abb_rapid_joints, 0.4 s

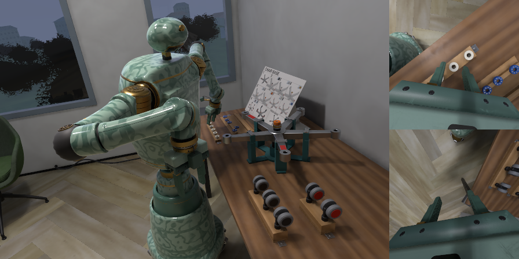R joints 85 89 -67 118 -128 122 -169, 370 -442 300, 0 0 -100, 42 91 0, 63. L joints 65 117 -126 134 67 -64 34, 30 472 68, -32 9 -94, 26 97 1, 40. Torso joints 300. Base. Camera 684 -954 737, -44 80 -41, 90 42 -13
T_ROB_R: MoveAbsJ [85.5,89.4,-67.1,117.7,-127.6,122.1,-168.6], vmax, fine, tool0;
T_ROB_R: g_MoveTo 62.5;
T_ROB_L: MoveAbsJ [65.4,116.7,-126.1,134.2,67.3,-63.8,34.1], vmax, fine, tool0;
T_ROB_L: g_MoveTo 40.0;
Set_torso [299.8];
Set_base [0.0,0.0,0.0];

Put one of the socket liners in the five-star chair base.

T_ROB_R: MoveAbsJ [85.6,89.4,-67.0,117.8,-127.6,122.3,-168.7], vmax, fine, tool0;
T_ROB_L: MoveAbsJ [63.0,110.9,-128.2,130.2,62.7,-58.4,37.5], vmax, fine, tool0;
Set_torso [299.0];
